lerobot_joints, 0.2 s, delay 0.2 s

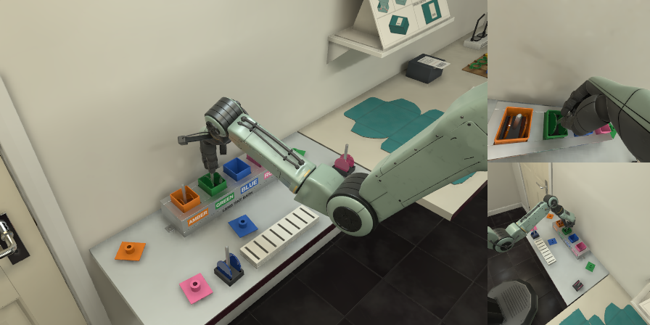R joints -7 25 86 -22 -80 39, 734 25 143, 3 3 -100, 84 -54 0, 0, tips 20 47 148, 30 66 150, 8 63 150, -13 50 74. Torso joints 775. Base. Camera 34 570 843, 57 -54 -62, -71 -70 -4
{"j1.pos": -7.2, "j2.pos": 24.9, "j3.pos": 85.6, "j4.pos": -21.7, "j5.pos": -79.9, "j6.pos": 38.8, "grip.pos": 0, "thumb_x.pos": 20.1, "thumb_y.pos": 46.9, "thumb_z.pos": 148.3, "index_x.pos": 30.5, "index_y.pos": 65.7, "index_z.pos": 149.6, "middle_x.pos": 8.4, "middle_y.pos": 63.2, "middle_z.pos": 149.6, "ring_x.pos": -13.4, "ring_y.pos": 49.7, "ring_z.pos": 74.1, "t1.pos": 775.3, "forward.pos": 0.0, "left.pos": 0.0, "turn_left.pos": 0.0}

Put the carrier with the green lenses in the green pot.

{"j1.pos": -8.0, "j2.pos": 24.1, "j3.pos": 82.7, "j4.pos": -23.5, "j5.pos": -76.3, "j6.pos": 40.6, "grip.pos": 0, "thumb_x.pos": 20.1, "thumb_y.pos": 49.8, "thumb_z.pos": 147.4, "index_x.pos": 29.9, "index_y.pos": 63.2, "index_z.pos": 148.7, "middle_x.pos": 8.3, "middle_y.pos": 61.8, "middle_z.pos": 149.0, "ring_x.pos": -13.4, "ring_y.pos": 49.7, "ring_z.pos": 74.0, "t1.pos": 775.4, "forward.pos": 0.0, "left.pos": 0.0, "turn_left.pos": 0.0}
